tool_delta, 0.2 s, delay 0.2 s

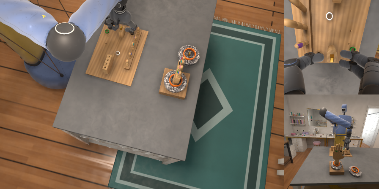R -96 1257 761, -3 100 1, -96 -3 28, 43, tips 0 -33 159, 15 32 160, -15 32 160. Base. Camera 2147, 1 96 29, 100 -1 0

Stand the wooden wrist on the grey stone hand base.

R499500528500500500486t500506500i500492500m500492500
